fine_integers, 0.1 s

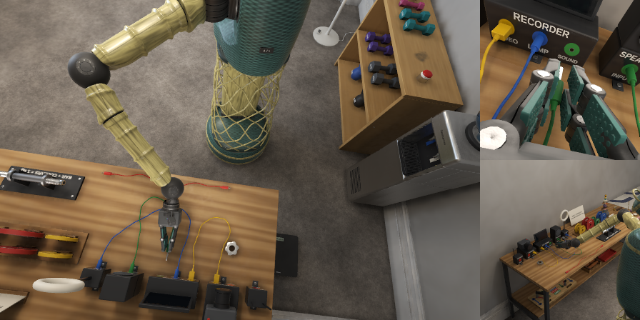R 930 -429 73, 88 -12 -46, -14 -99 0, 13. Base. Camera 963 -250 1055, -36 13 -92, 8 99 11
92995,-42886,7261,26160,-1870,15958,1301,0,0,0

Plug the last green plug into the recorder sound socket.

95017,-43611,6479,25547,-2554,16282,642,0,-1,1
